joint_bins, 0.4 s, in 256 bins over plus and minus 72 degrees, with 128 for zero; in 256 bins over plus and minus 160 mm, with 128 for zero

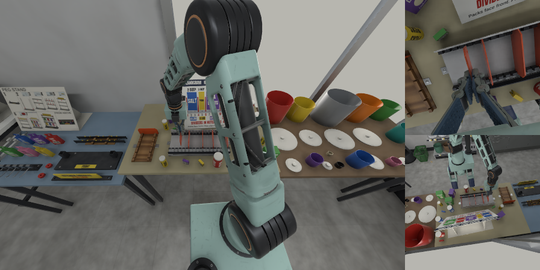R joints -22 33 5 101 -5 46 33, 479 216 907, 0 -1 -100, -6 -100 1, 2. Torso joints 346. Base. Camera -4 130 1476, 62 -4 -78, -7 -100 0

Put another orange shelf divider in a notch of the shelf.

128 130 128 128 128 125 128 0 128 128 128 128
